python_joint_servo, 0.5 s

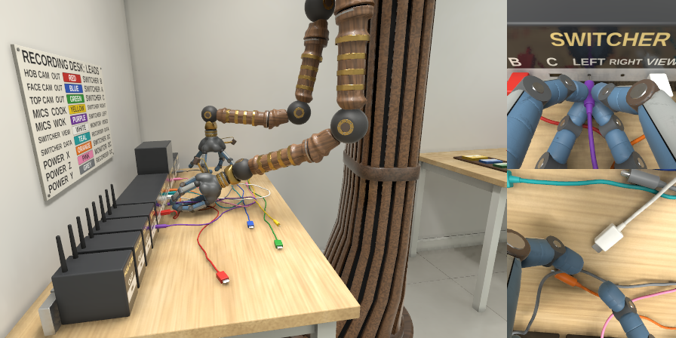R joints -27 7 31 90 -3 -96 -68, 584 -251 55, 0 0 -100, 45 89 0, 30, tips 0 -25 163, 146 0 157, 0 25 163, -146 0 158. L joints -26 -8 0 79 -76 -35 -135, 656 139 41, 90 18 -40, 42 -64 65, 7, tips 0 14 179, 17 -1 177, 1 -13 179, -10 0 178. Torso joints 600. Base. Camera 303 1178 436, 6 -97 -25, -100 -5 -3
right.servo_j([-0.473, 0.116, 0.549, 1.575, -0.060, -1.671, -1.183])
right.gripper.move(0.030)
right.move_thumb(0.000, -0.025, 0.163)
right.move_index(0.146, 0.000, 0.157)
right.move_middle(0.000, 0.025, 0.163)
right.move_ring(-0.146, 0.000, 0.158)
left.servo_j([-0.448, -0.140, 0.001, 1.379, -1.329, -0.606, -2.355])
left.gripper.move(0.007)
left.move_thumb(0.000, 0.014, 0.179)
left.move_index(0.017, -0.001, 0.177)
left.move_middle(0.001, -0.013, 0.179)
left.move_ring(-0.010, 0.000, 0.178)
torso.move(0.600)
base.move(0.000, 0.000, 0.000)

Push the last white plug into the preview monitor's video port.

right.servo_j([-0.473, 0.118, 0.549, 1.573, -0.061, -1.671, -1.184])
right.gripper.move(0.031)
right.move_index(0.145, -0.001, 0.158)
left.servo_j([-0.443, -0.124, 0.010, 1.362, -1.326, -0.593, -2.362])
left.gripper.move(0.000)
left.move_thumb(0.000, -0.002, 0.169)
left.move_index(-0.002, 0.000, 0.165)
left.move_middle(0.000, 0.010, 0.164)
left.move_ring(0.011, 0.000, 0.164)
